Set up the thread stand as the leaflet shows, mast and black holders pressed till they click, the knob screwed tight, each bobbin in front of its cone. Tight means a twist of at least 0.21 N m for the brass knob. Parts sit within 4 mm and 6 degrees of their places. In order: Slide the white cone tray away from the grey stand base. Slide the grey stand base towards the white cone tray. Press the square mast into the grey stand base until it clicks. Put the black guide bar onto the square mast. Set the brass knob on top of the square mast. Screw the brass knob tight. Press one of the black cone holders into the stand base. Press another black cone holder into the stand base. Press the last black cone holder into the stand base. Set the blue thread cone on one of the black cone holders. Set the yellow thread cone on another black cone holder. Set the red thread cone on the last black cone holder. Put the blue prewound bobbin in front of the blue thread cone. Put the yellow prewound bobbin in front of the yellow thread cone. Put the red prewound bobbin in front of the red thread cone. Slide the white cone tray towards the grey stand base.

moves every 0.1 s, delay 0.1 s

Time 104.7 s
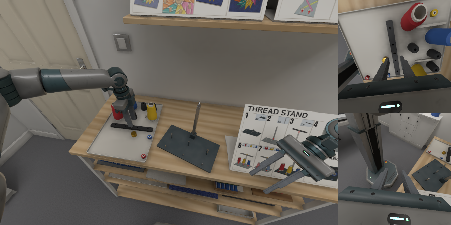C545 R572623293428564473465500594049e666554244 L450644377504600499516501599039e380556330 E506545

L496506499501500502500
L498505499
hold
L500501499
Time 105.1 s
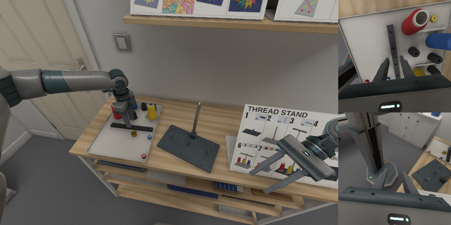C545 R572623293428564473465500594049e666554244 L448646377500600500515500599039e380556331 E506545

hold
hold
hold
L499508499
L498516500
